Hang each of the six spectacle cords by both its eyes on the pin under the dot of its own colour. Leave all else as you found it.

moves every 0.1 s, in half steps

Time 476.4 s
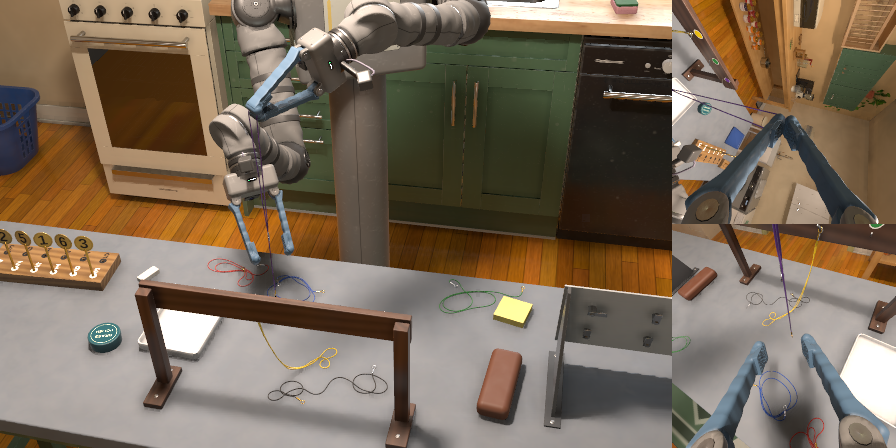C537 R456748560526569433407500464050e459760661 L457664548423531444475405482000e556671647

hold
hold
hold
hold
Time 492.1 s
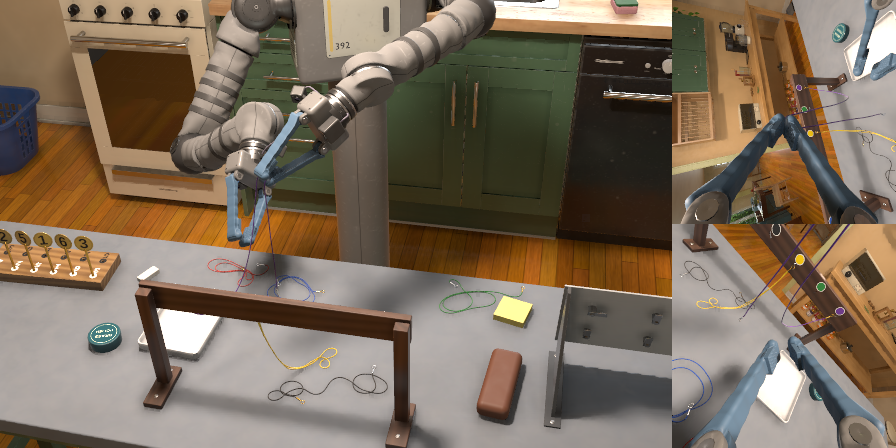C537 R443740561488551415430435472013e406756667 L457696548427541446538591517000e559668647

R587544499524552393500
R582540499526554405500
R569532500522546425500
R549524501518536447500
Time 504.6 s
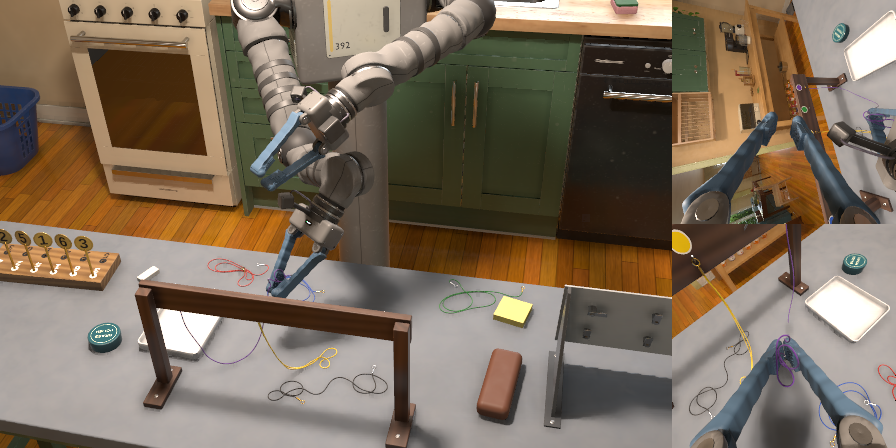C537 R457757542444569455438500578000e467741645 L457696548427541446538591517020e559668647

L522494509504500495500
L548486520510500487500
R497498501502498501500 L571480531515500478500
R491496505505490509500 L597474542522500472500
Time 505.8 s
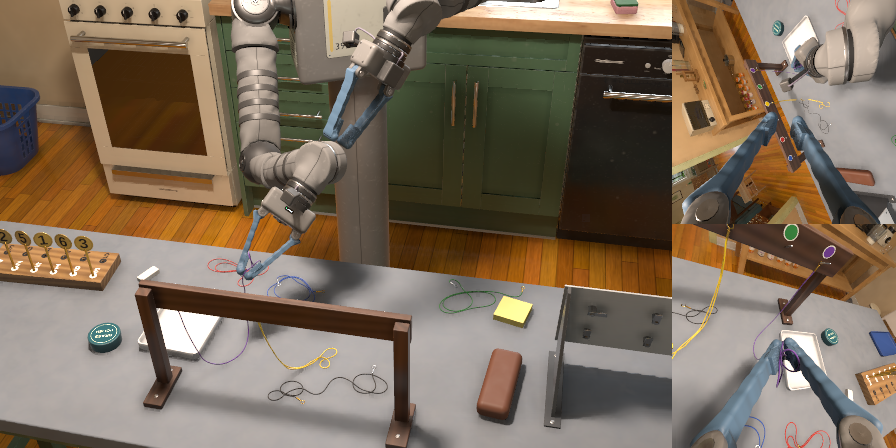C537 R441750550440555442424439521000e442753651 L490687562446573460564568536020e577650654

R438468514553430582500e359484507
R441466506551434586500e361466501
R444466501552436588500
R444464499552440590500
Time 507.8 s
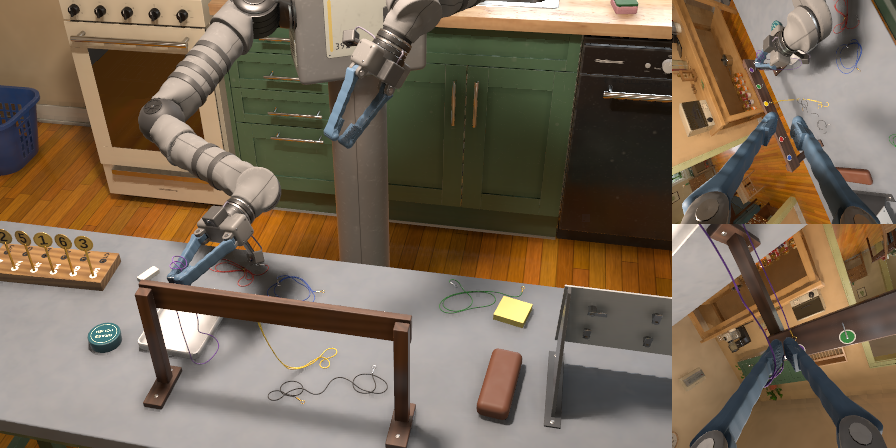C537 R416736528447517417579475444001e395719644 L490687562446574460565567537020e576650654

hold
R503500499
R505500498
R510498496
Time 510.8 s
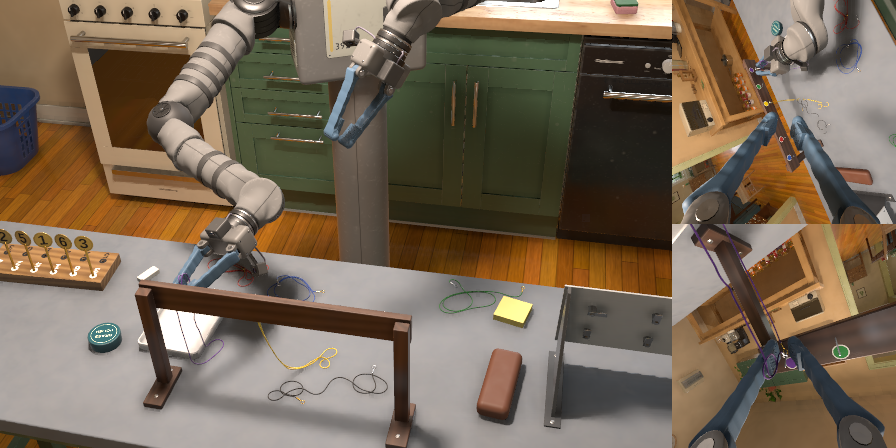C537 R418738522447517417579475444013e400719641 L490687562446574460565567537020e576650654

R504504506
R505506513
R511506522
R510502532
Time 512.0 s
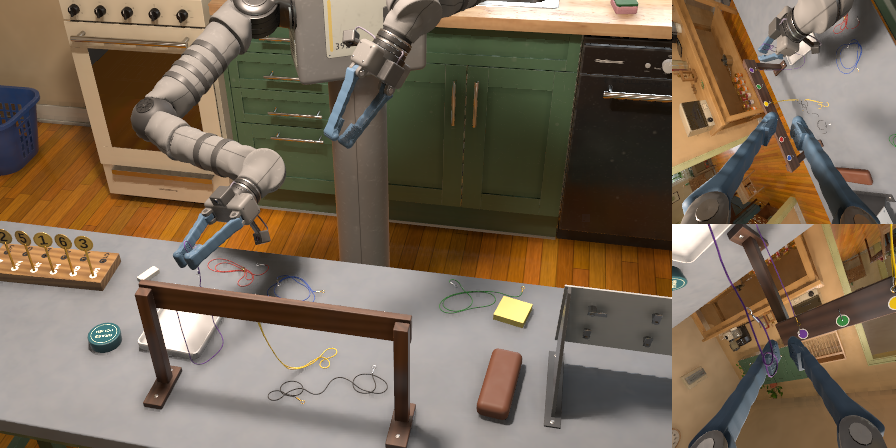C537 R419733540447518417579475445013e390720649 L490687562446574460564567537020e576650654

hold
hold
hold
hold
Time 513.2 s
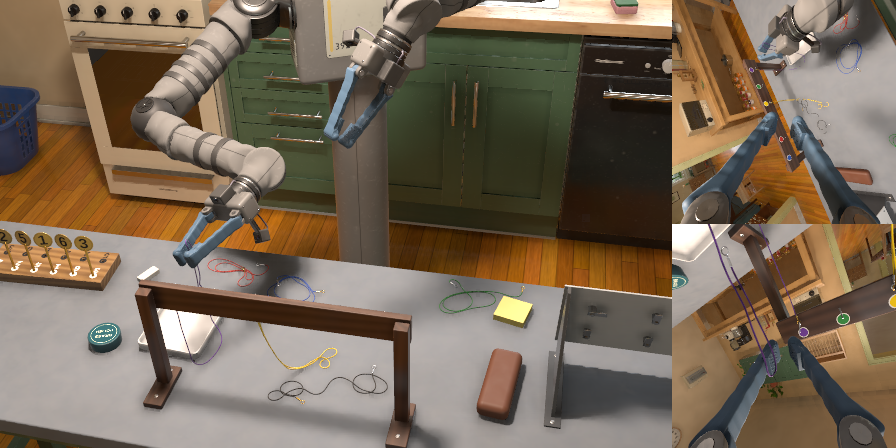C537 R419732540447517417579475444013e389720649 L490687562446574460565567537020e576650654

hold
hold
hold
hold
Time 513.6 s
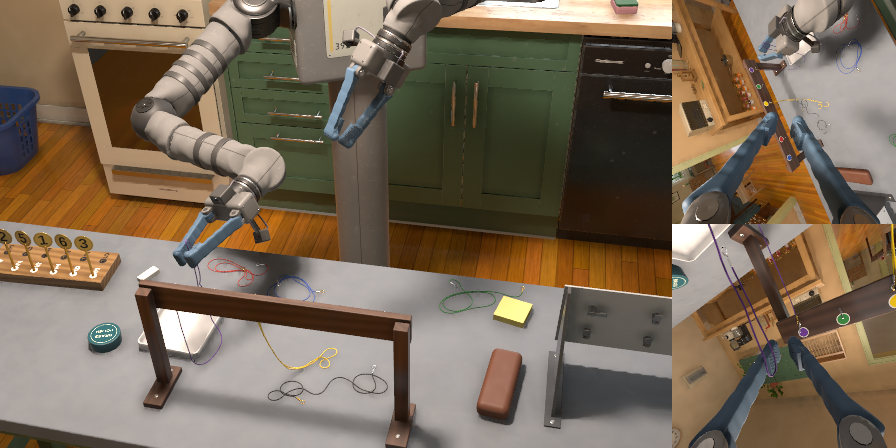C537 R419732540447517417579475444013e389720649 L490687562446574460565567537020e576650654

hold
hold
hold
hold
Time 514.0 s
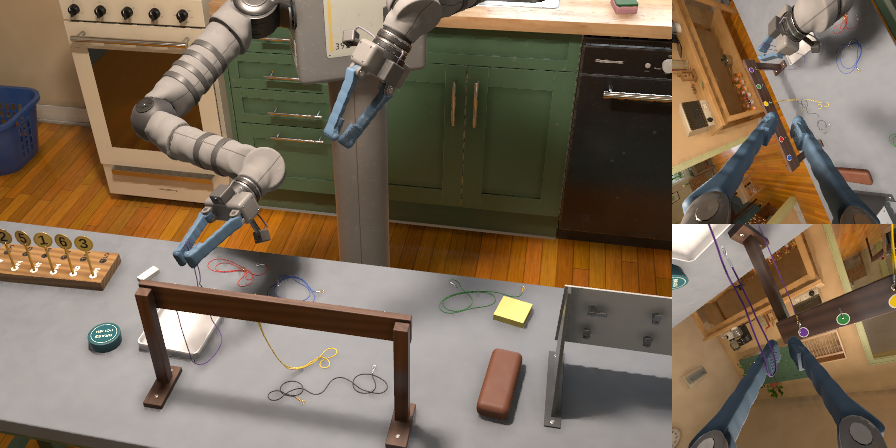C537 R419732540447517417579475444013e389720649 L490687562446574460565567537020e576650654

hold
hold
hold
hold
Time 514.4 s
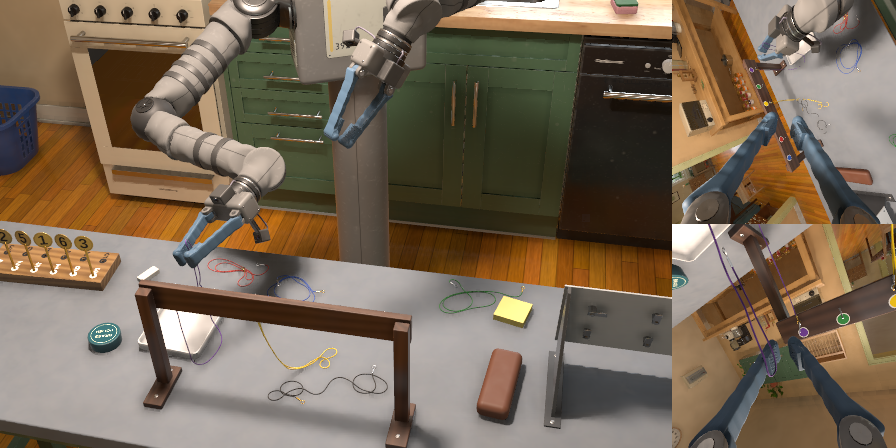C537 R419732540447517417579475444013e389720649 L490687562446574460565567537020e576650654

hold
hold
hold
hold
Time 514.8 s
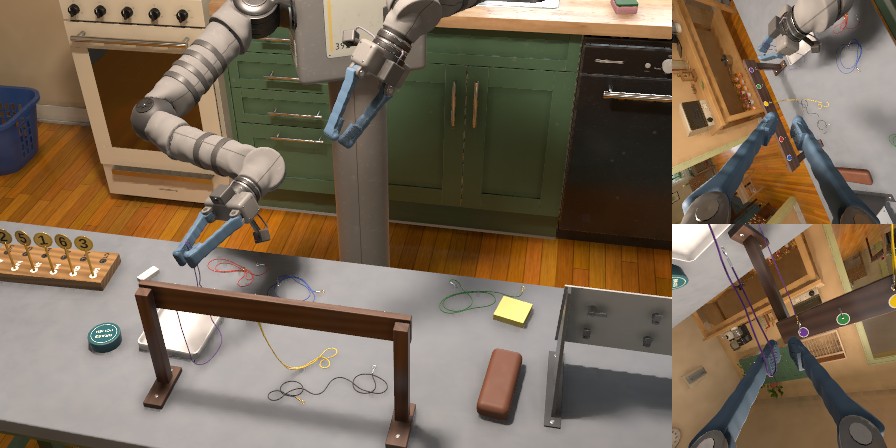C537 R419732540447517417579475444013e389720649 L490687562446574460565567537020e576650654

hold
hold
hold
hold
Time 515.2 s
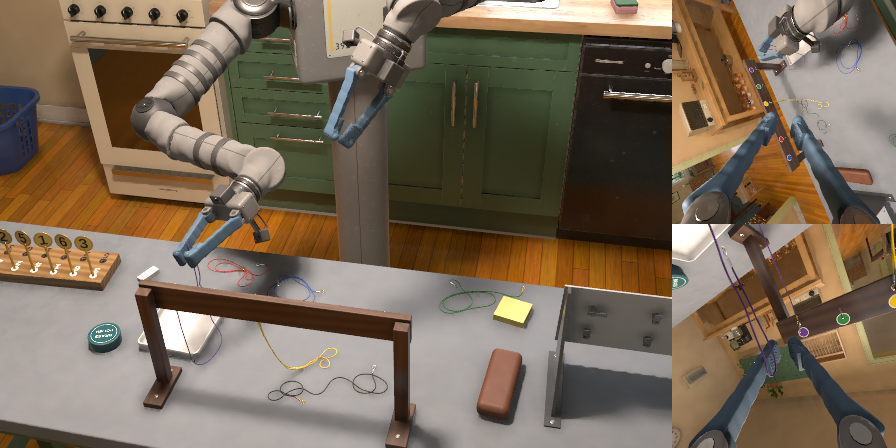C537 R419732540447517417579475444013e389720649 L490687562446574460565567537020e576650654

hold
hold
hold
hold
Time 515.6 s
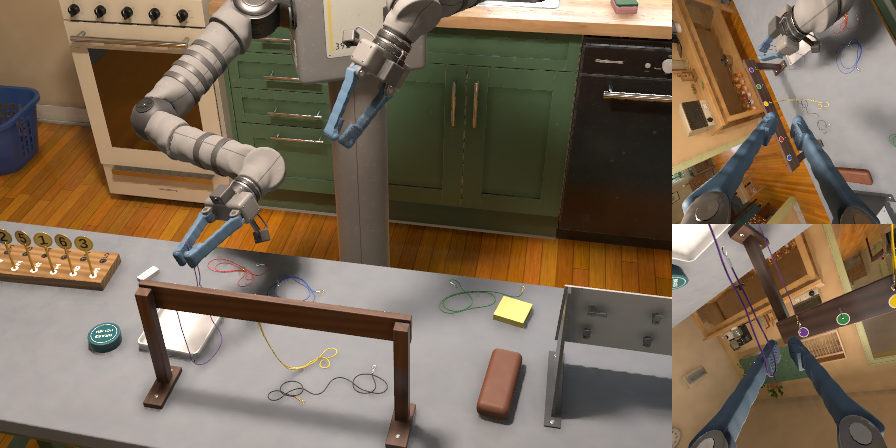C537 R419732540447517417579475444013e389720649 L490687562446574460565567537020e576650654

hold
hold
hold
hold
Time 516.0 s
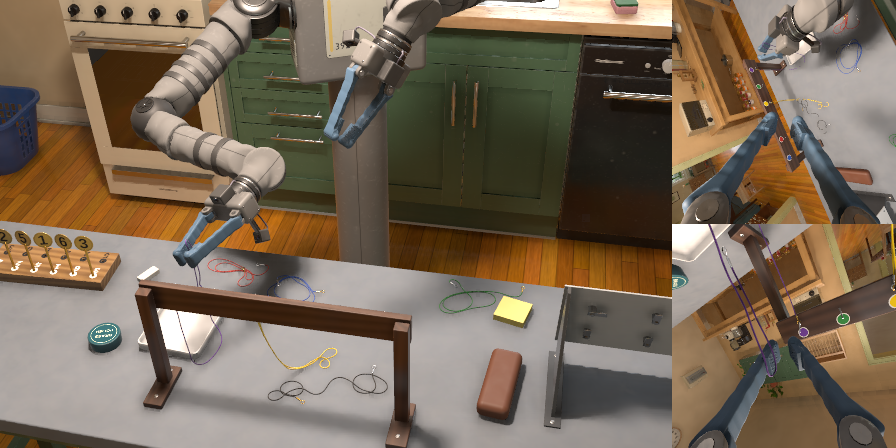C537 R419732540447517417579475444013e389720649 L490687562446574460565567537020e576650654

hold
hold
hold
hold
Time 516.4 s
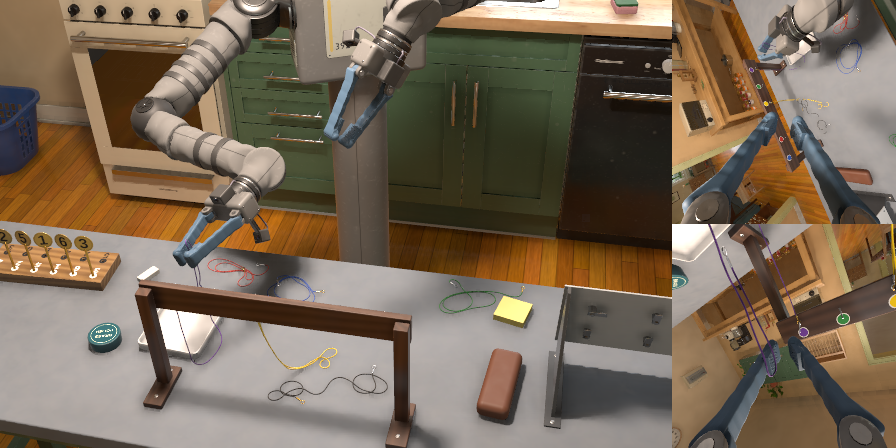C537 R419732540447517417579475444013e389720649 L490687562446574460565567537020e576650654

hold
R502498501503498497500
R504496502507496492500
R507492503515492485500
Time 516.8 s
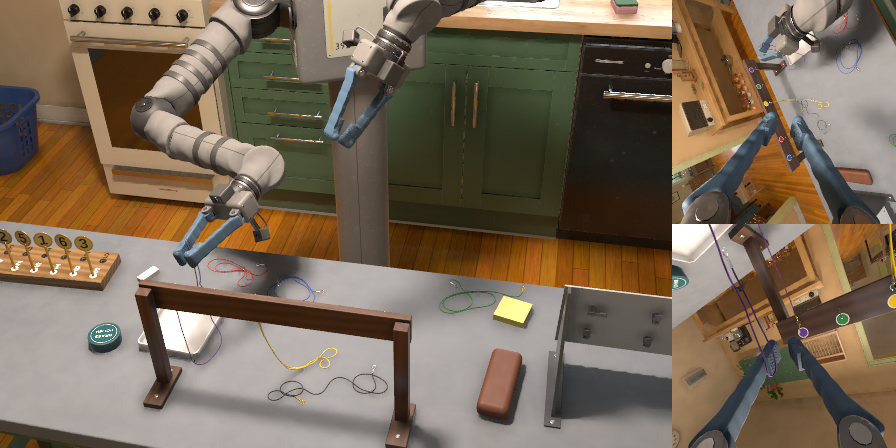C537 R419732540448519417579474445013e389720649 L490687562446574460565567537020e576650654

R514490503522490477500
R517488505528486473500
R519488506532486470500
R519486506534486471500
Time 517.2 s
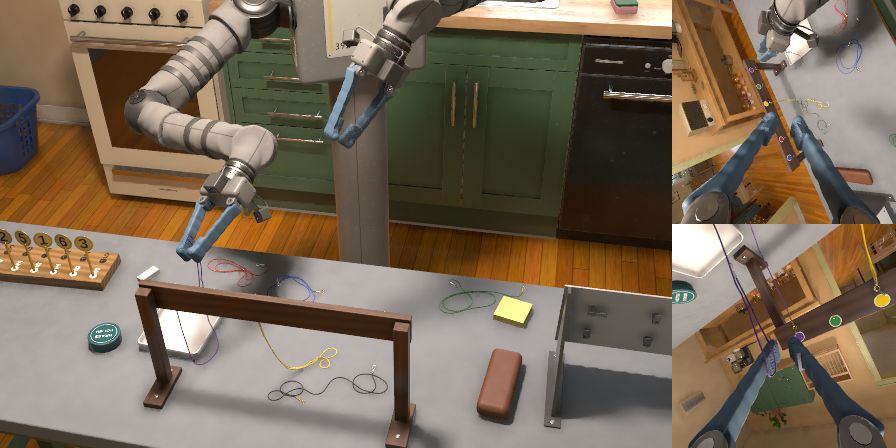C537 R421731541456534417579472446013e386715649 L490687562446574460565567537020e576650654

R519486506536486471500
R521486507537486472500
R519486508537486474500
R520484508538486475500
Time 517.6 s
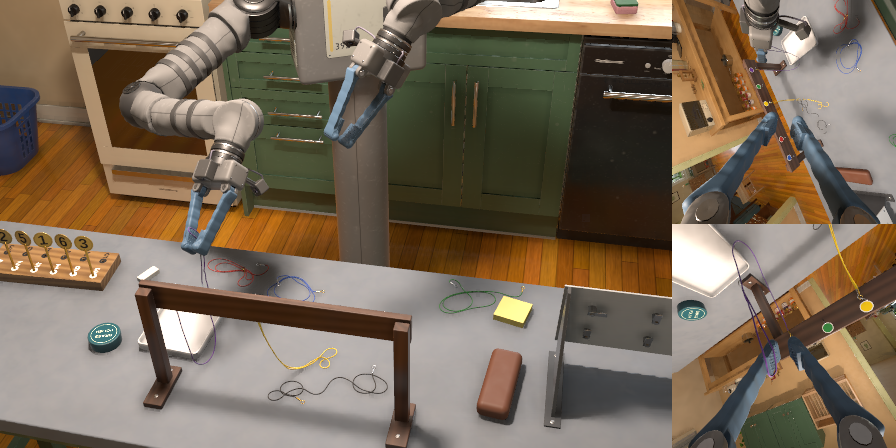C537 R424729542469556424578470446013e385710648 L490687562446574460565567537020e576650654

R520486510538488477500
R520484510537488478500
R518486509536490480500
R515488506530492484500
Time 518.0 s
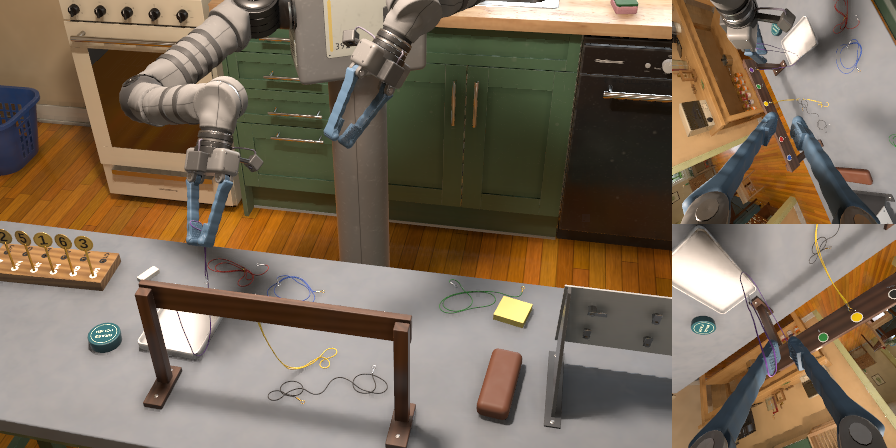C537 R427726544482574435578471445013e387705645 L490687562446574460565567537020e576650654

R511490505523494490500
R507494503
hold
hold
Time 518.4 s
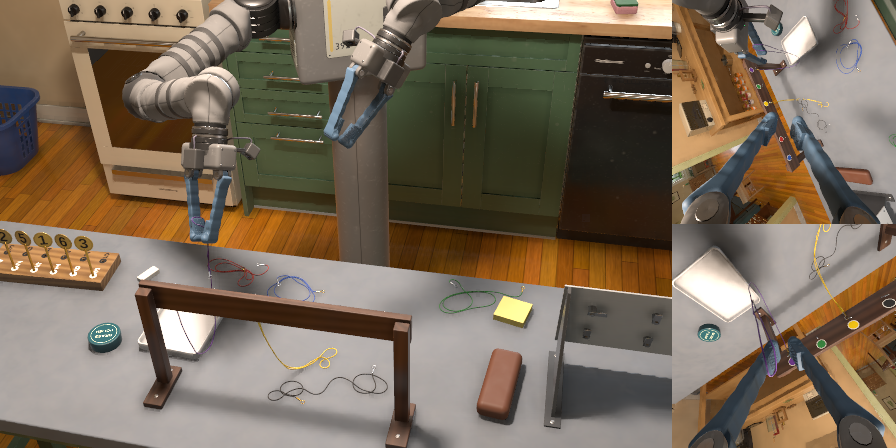C537 R429725544489583445579474444013e390703642 L490687562446574460565567537020e576650654

R500500500500500500487
hold
hold
hold
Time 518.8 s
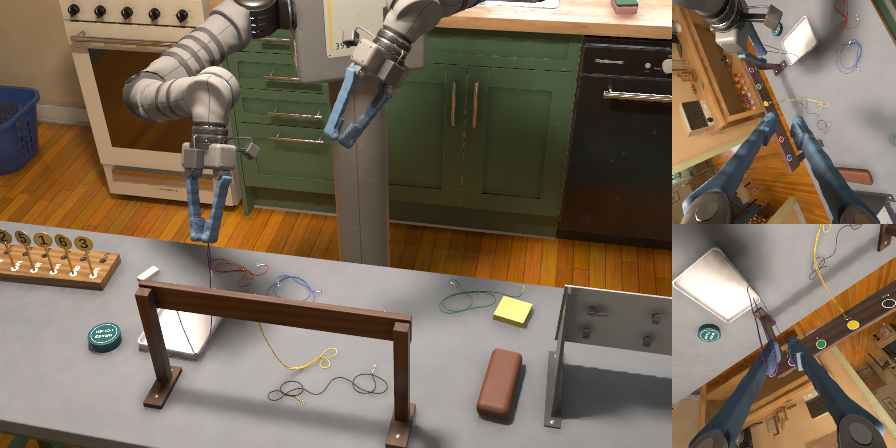C537 R429725544489583445579474444004e390703642 L490687562446574460565567537020e576650654

hold
hold
hold
hold
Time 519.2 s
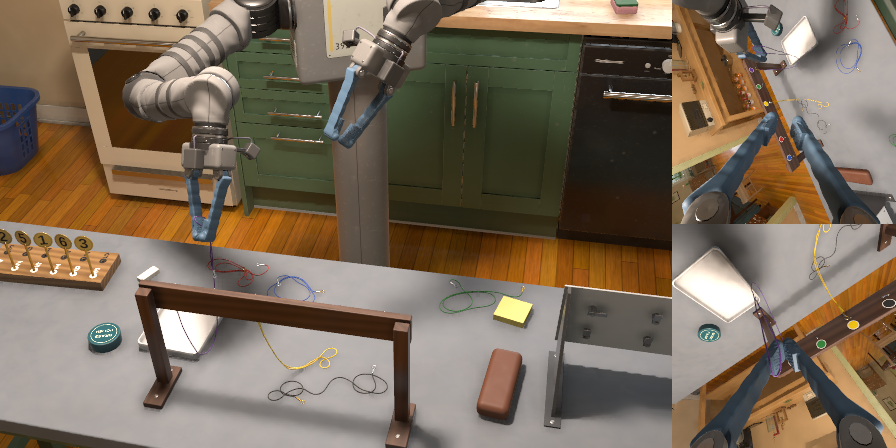C537 R429725544489583445579474444000e390703642 L490687562446574460565567537020e576650654

hold
hold
R502496501500498500500
R506492500501496498500
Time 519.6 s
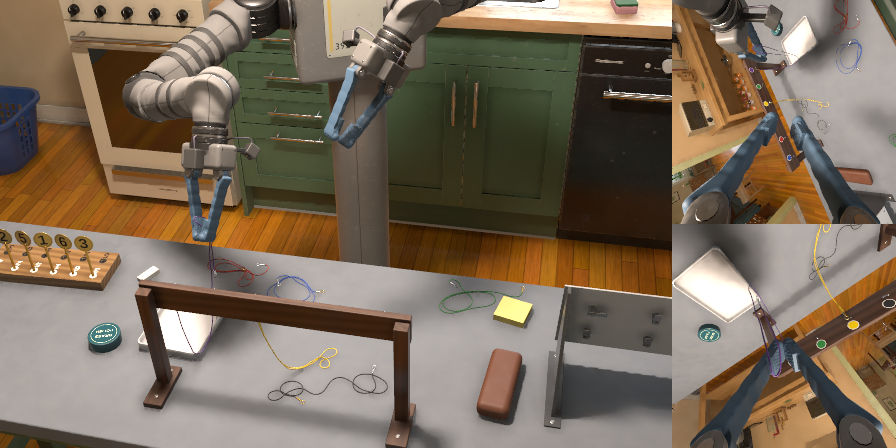C537 R429725544489583445579474444000e390703642 L490687562446574460565567537020e576650654

R512484503501490498500
R518480503499486497500
R526472504498482499500
R531466504496478498500 L499500502498502499500
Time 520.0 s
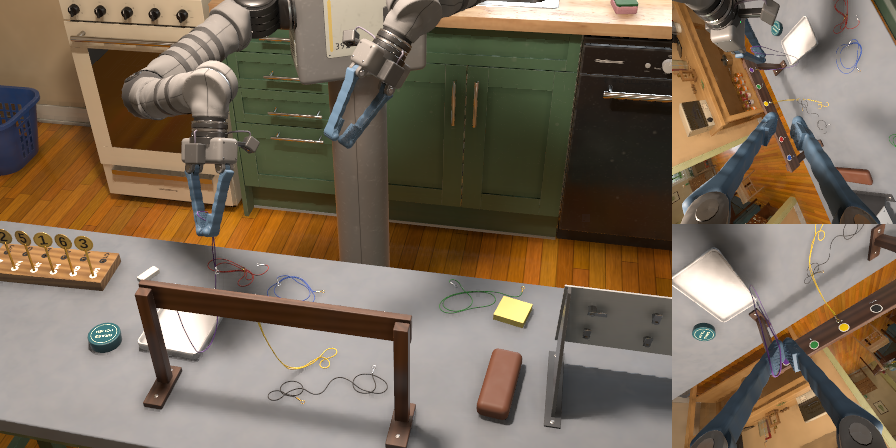C537 R431722545493583444582473450000e390702642 L490687562446574460565567537020e576650654

R537458504497472497500 L496504505493506497500
R541454506498470495500 L491508507483514493500
R543450507498468495500 L481518514468524489500
R545450506498468495500 L475524520455534484500
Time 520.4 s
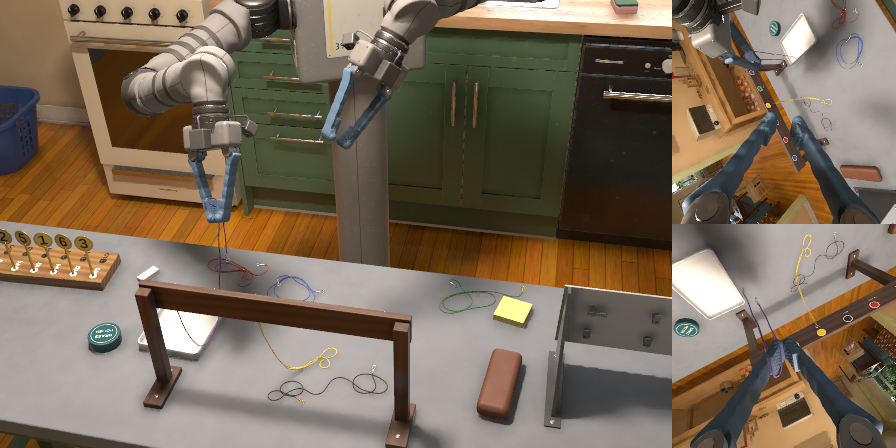C537 R436716546502582443588471462000e390700642 L489688563446573459568567530020e578650654

R545450506497466497500 L468530526442542478500
R545450506497468497500 L463532528435546473500
R543450505499468497500 L459534526432546470500
R543452505500468496500 L454532522431544467500
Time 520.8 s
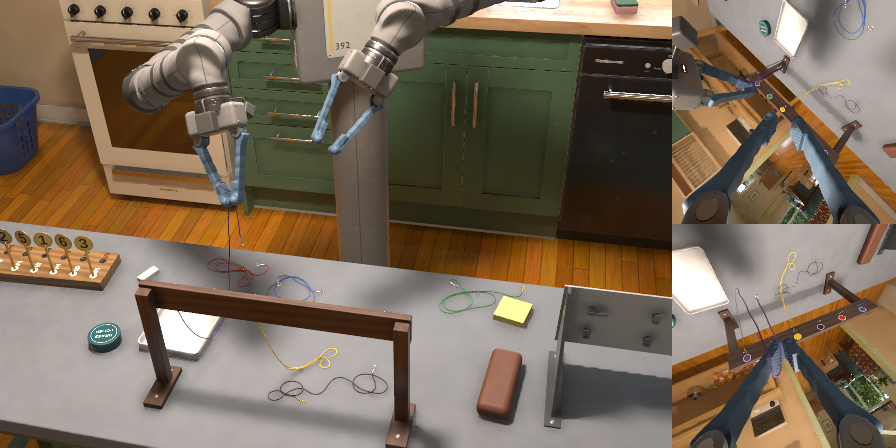C537 R444708546514581443593469479000e391698640 L484693567444565449579561493020e584651655

R544454503499468497500 L447530513431542463500
R544454503499468497500 L442528504432542461500
R544454503499470497500 L438526494432538459500
R542454502499470497500 L442522489439534460500
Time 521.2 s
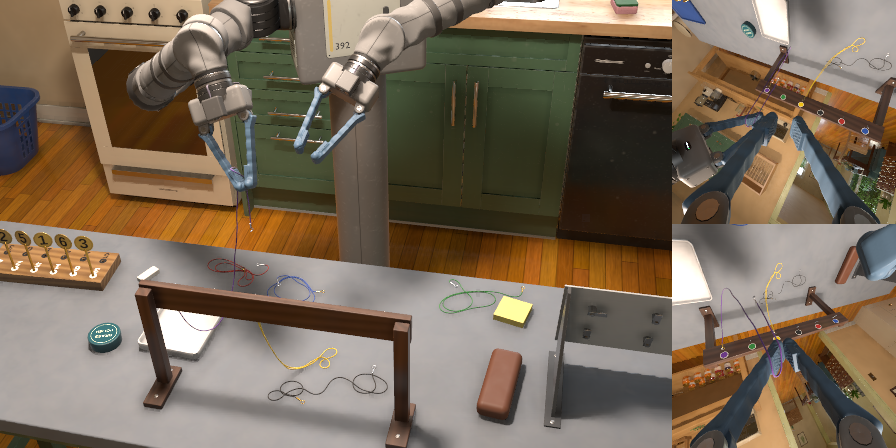C537 R451700547525581446594467496000e395695638 L476698569443555439582534454020e580650655

R542454504497470497500 L448518490449526466500
R542456504497470497500 L461510490462518476500
R540458503499472497500 L479506493476510486500
R538462503499474497500
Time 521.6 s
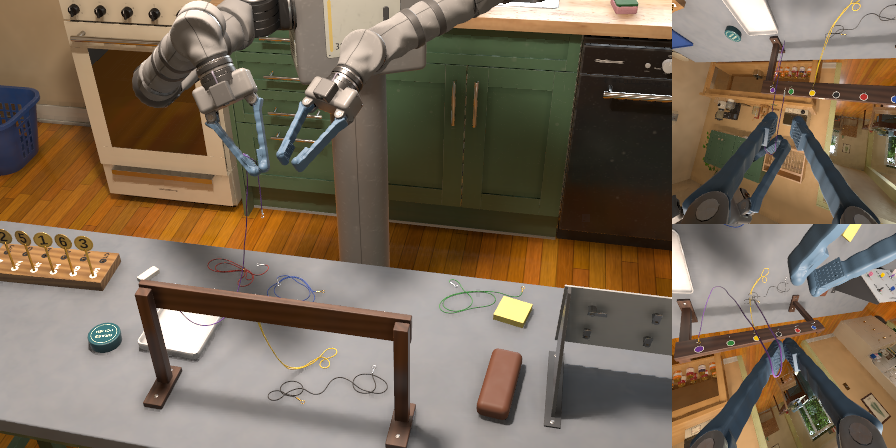C537 R458693548535579451593466512000e399691635 L468701567443548433578504437020e575653653

R532466502499478497500
R525472502499482497500
R519480501501486498500
R513486501500490500500
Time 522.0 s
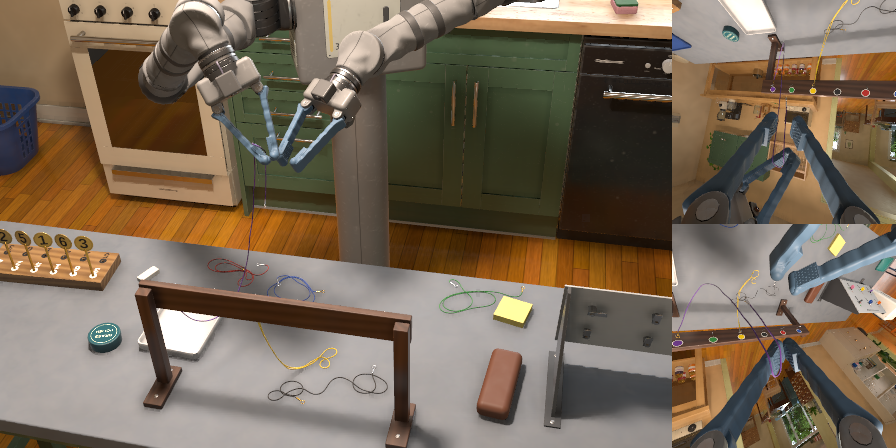C537 R463687548543579456590465524000e403689633 L467701567444547432577500436020e575653652

R508492501 L500500500
hold
hold
hold
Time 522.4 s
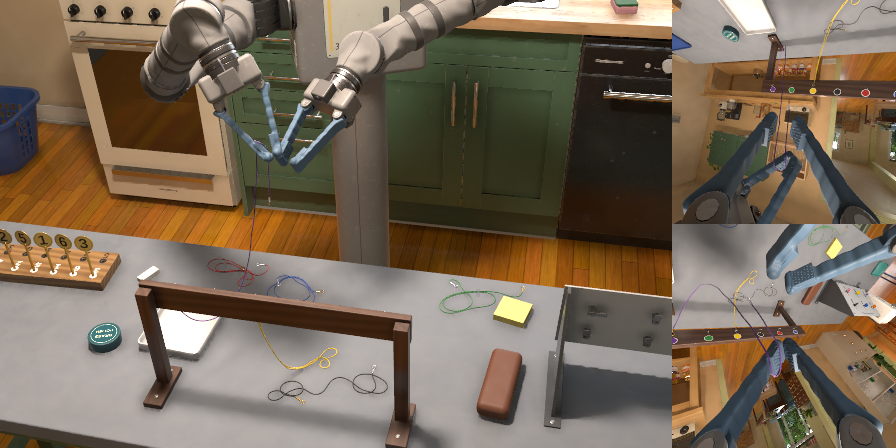C537 R464686548544579457590465527000e404688632 L467701567444547432577500436020e575653652

hold
hold
hold
hold
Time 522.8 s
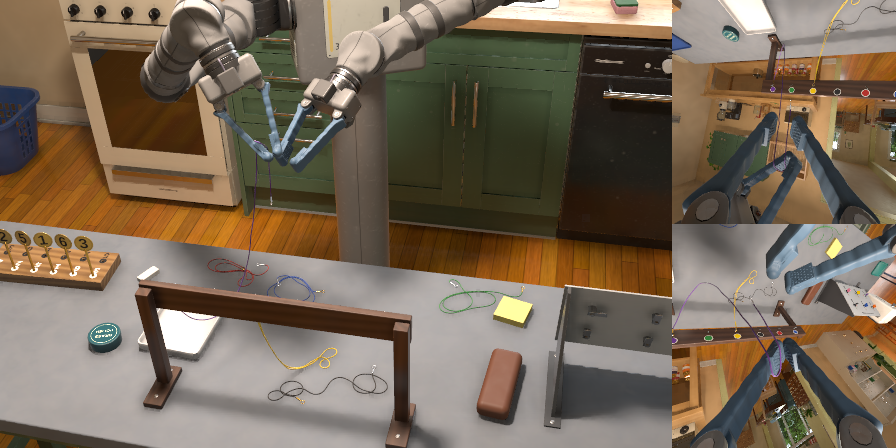C537 R464686548544579457590465527000e404688632 L467701567444547432577500436020e575653652

hold
hold
hold
hold
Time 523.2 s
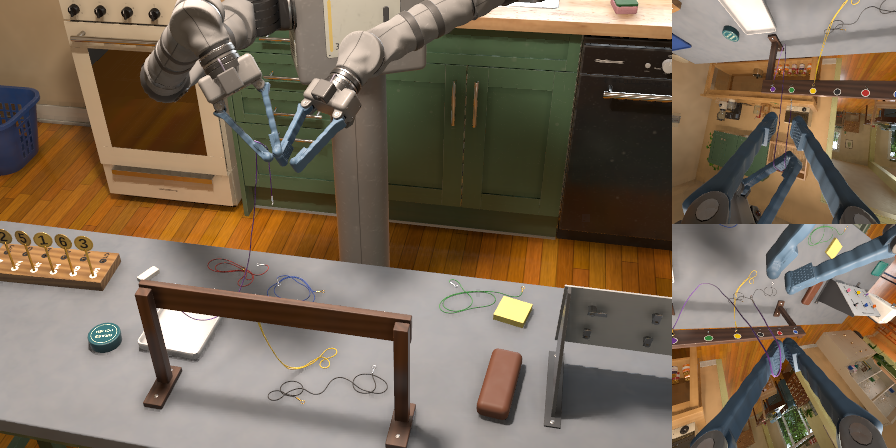C537 R464686548544579457590465527000e404688632 L467701567444547432577500436020e575653652

hold
hold
hold
L489500489500500500495
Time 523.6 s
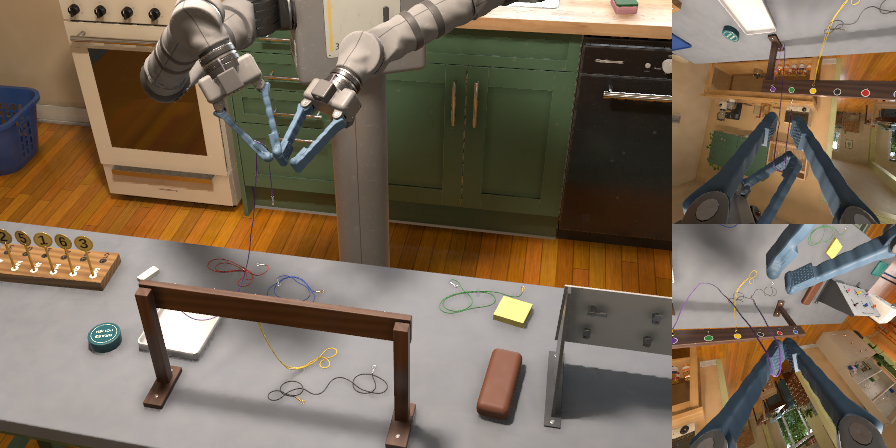C537 R464686548544579457590465527000e404688632 L467701567444547432577500436020e575653652

L479500478
L459500462
L448498453
L446498448e416510494
